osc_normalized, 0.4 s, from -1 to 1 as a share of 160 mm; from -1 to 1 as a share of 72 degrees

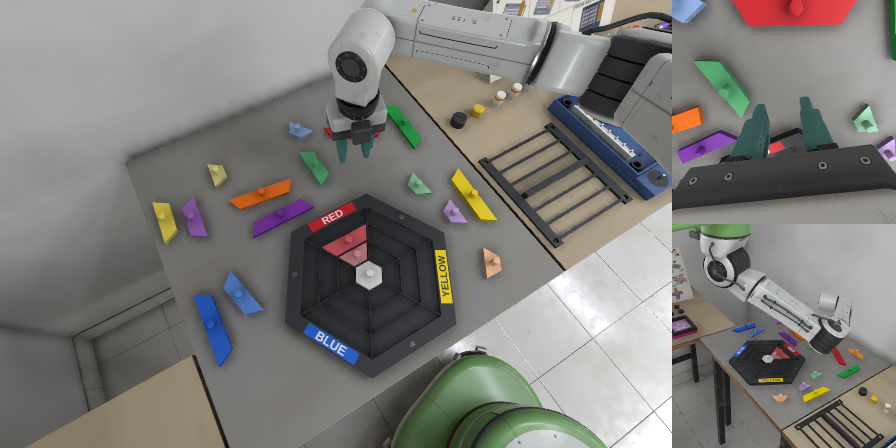R 742 -154 68, -1 0 -100, -53 -85 0, 38. Base. Head -45 66. Camera 484 153 608, 29 -29 -91, -71 -71 0

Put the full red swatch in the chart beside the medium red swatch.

[0.322, -0.371, -0.049, -0.001, -0.003, -0.104, 0.20, 0.000, 0.000, 0.000, 0.000, 0.000]
